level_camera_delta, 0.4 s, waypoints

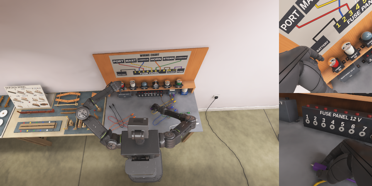R 44 1526 672, -58 82 -3, -5 0 100, 3, tips 13 27 104, 13 48 105, 6 37 57, -8 34 51, -17 33 46. L -239 1107 693, 0 100 0, 1 0 -100, 60, tips 13 11 103, 13 -88 104, 5 -37 63, -8 -34 55, -18 -32 50. Base. Camera 1538, -6 87 50, 100 6 0

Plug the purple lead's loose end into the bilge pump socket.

R505475501500500500497t500512496i502488495m500500497r500501497l500501497 L500500500500500500499t500500500i500499500m500500500r500500500l500500500 B500500500
